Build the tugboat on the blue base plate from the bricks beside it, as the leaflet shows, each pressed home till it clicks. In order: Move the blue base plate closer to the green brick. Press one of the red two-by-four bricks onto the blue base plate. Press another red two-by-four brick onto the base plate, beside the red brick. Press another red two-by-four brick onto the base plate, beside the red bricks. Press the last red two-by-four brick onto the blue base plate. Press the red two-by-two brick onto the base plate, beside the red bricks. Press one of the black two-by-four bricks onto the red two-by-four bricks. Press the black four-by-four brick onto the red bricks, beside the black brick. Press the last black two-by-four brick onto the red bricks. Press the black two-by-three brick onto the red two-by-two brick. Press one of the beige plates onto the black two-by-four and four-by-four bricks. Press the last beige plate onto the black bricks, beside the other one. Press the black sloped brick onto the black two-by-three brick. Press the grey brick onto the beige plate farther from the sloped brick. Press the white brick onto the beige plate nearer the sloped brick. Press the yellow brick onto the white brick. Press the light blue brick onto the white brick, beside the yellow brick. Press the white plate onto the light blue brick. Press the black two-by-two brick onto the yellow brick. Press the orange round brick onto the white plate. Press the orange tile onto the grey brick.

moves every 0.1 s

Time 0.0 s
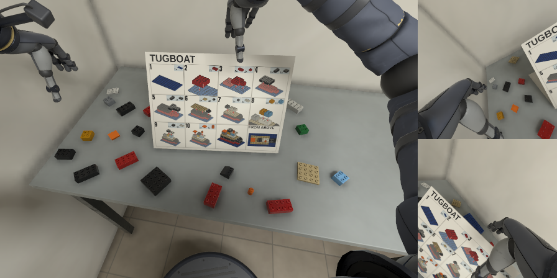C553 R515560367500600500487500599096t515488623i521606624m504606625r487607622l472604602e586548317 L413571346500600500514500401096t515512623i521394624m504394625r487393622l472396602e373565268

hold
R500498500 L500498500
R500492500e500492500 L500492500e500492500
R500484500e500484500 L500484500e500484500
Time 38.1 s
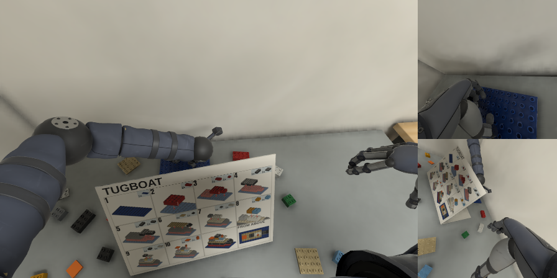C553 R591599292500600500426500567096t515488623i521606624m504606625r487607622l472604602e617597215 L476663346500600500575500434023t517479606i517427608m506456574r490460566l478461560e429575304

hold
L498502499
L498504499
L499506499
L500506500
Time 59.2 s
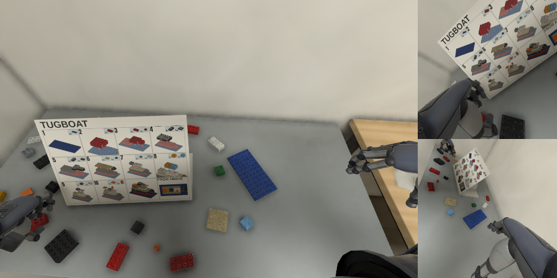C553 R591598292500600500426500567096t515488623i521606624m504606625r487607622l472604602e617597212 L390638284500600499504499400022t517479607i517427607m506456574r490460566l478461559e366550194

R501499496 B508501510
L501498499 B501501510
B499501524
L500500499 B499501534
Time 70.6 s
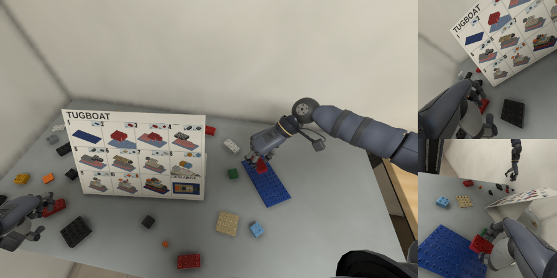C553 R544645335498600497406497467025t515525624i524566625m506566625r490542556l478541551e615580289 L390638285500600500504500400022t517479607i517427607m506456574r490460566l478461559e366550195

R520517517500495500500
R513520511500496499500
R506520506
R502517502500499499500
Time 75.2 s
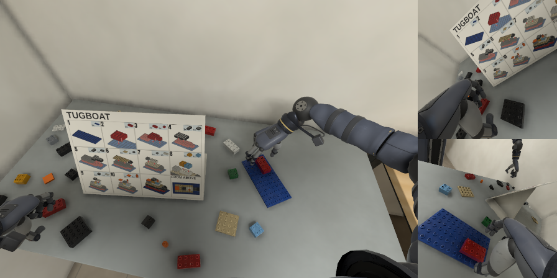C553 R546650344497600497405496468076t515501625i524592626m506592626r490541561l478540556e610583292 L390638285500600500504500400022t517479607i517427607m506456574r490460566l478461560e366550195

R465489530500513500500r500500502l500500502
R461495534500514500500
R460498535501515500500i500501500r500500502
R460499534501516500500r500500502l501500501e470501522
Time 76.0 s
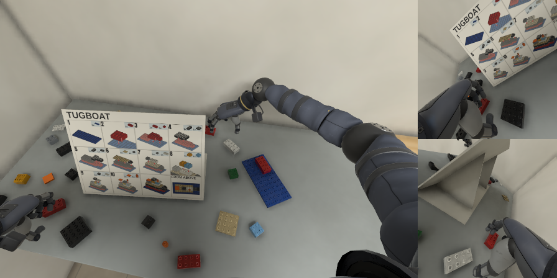C553 R512647373496600499401496514081t515498624i524595626m506594625r490540566l479539559e583585310 L390638285500600500504500400022t517479607i517427607m506456574r490460566l478461560e366550195

R465506530501512499500
R471512524502511500500
R479519518502509500500
R489523510501505500500
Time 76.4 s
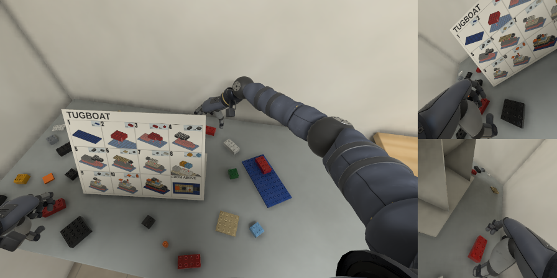C553 R499651384497600500405497530081t515498624i524595626m506594625r490540566l479539560e565586315 L390638285500600500504500400022t517479607i517427607m506456574r490460566l478461559e366550195

R496523504
R500519501501501500500
R501514500
hold
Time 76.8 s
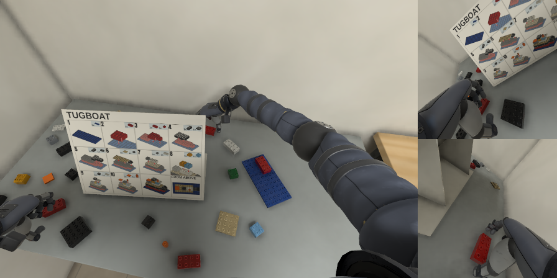C553 R498660385497600501405497531081t515498624i524595626m506594625r490540566l479539560e559589314 L390638285500600500504500400022t517479607i517427607m506456574r490460566l478461559e366550195

R500502499
hold
hold
R501500500t500504500i500497500m500496500
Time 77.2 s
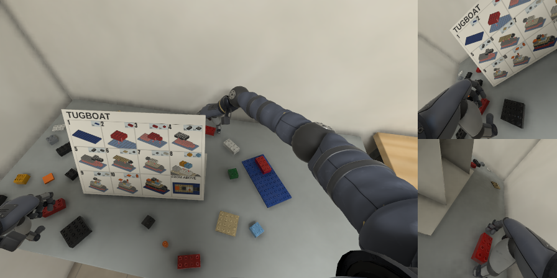C553 R498660385497600501405497531081t515498624i524595626m506594625r490540566l479539560e559590314 L390638285500600500504500400022t517479607i517427607m506456574r490460566l478461559e366550195

R502500501500500499500t500505500m500495500
Ri500496500m500495500
R500500500t500504500i500496500m500495500
Rt500504500m500495500
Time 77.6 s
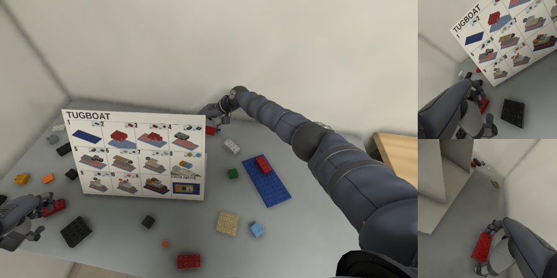C553 R498660385498600501405497531070t515504624i524590626m506588625r490540566l479539560e559589314 L390638285500600500504500400022t517479607i517427607m506456574r490460566l478461559e366550195

Rt500504500i500496500m500495500
Rt500504500i500496500m500495500
Rt500504500i500496500m500495500
Rt500504500i500496500m500495500
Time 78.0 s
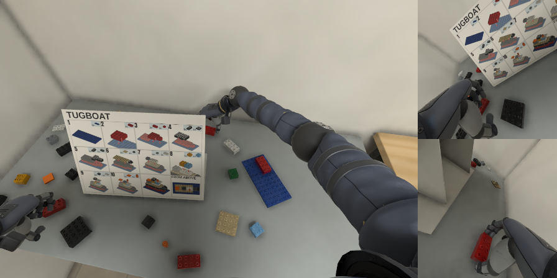C553 R498660385498600501405497531062t515507624i524585626m506583626r490540566l479539560e559589314 L390638285500600500504500400022t517479607i517427607m506456574r490460566l478461559e366550195

Rt500499500i500496500m501500500
Ri500496500m500501500
Ri500496500
Rt500507500i500499500m500496499
Rt501520499i499494499m500490498r500500497l500501498
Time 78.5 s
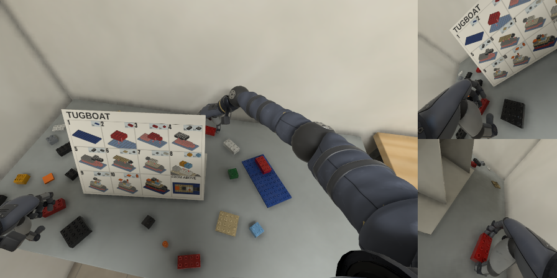C553 R498660385498600501405497531062t515506624i524582626m506583626r490540566l479539560e559589314 L390638285500600500504500400022t517479607i517427607m506456574r490460566l478461559e366550195

Rt502531496i499488499m500485497l501500497
Rt502532495i499486498m499485497
Rt502532494i499484498m499483496r500500497l501501497
Rl501500497
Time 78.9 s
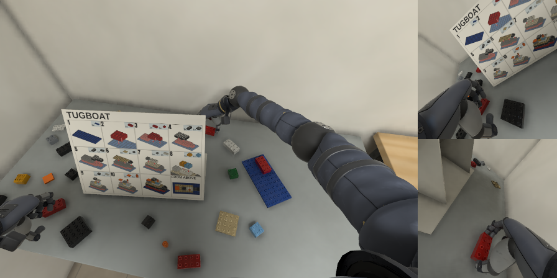C553 R498660385498600501405497531057t516509625i524582625m506582625r490540562l479540556e559589314 L390638285500600500504500400022t517479607i517427607m506456574r490460566l478461559e366550195

Rm500483496r500500497
Rt501531494r500500497l500500498
hold
Rr499501497l500500498
R500498500
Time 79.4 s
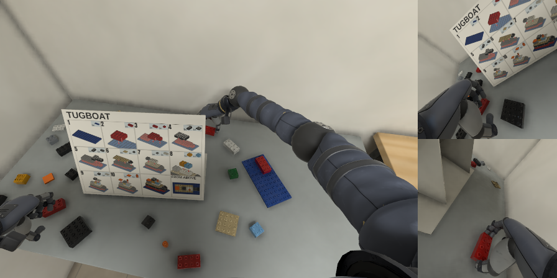C553 R498660385498600501405497531057t515509624i524582625m506582625r490540559l479540553e559589314 L390638285500600500504500400022t517479607i517427607m506456574r490460566l478461559e366550195

R500492500l500501498
R501484499500501500500
R507478493500505500500r500501499e532490501
R514476486500509500500
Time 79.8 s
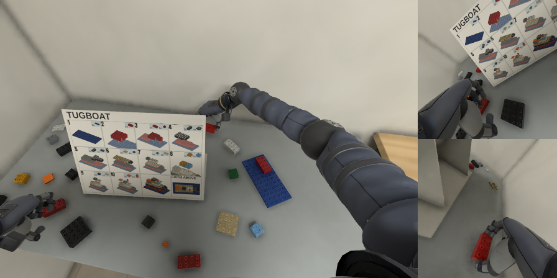C553 R499654384498600501406498535057t515509624i524582625m506582625r490541557l479541552e566587314 L390638284500600500504500400022t517479607i517427607m506456574r490460566l478461560e366550195

R524480476499512500500r500501499l500501499
R530487467499515501500
R532493464499517501500
R530495464499518501500
